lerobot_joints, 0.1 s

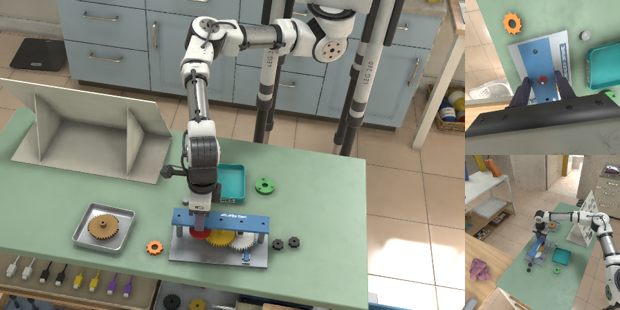R joints 62 101 -100 84 102 -82 -80, 783 -213 953, 0 -1 -100, -99 -16 0, 48. Torso joints 675. Base. Camera 1568 -23 2008, -69 -11 -72, -22 97 6
{"j1.pos": 62.4, "j2.pos": 101.3, "j3.pos": -99.7, "j4.pos": 83.8, "j5.pos": 101.9, "j6.pos": -81.9, "j7.pos": -79.6, "grip.pos": 43, "t1.pos": 674.5, "forward.pos": 0.0, "left.pos": 0.0, "turn_left.pos": 0.0}

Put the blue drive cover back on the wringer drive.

{"j1.pos": 62.4, "j2.pos": 100.9, "j3.pos": -99.9, "j4.pos": 83.8, "j5.pos": 101.5, "j6.pos": -81.6, "j7.pos": -79.5, "grip.pos": 34, "t1.pos": 674.5, "forward.pos": 0.0, "left.pos": 0.0, "turn_left.pos": 0.0}
